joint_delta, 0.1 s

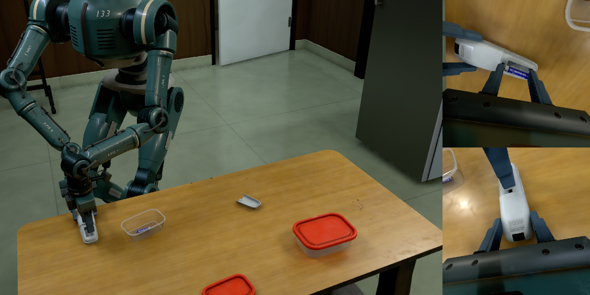R joints 62 -3 -127 67 2 -30 -82, 452 127 517, 50 50 -70, 71 -71 0, 49. L joints 32 10 -25 64 23 -91 -19, 511 190 545, -2 -2 -100, 60 80 -3, 44. Torso joints 249. Base. Camera 1299 964 1385, -80 -34 -50, -38 92 -2

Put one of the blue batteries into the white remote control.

R500500500500500500500490 L494500505492500515506494
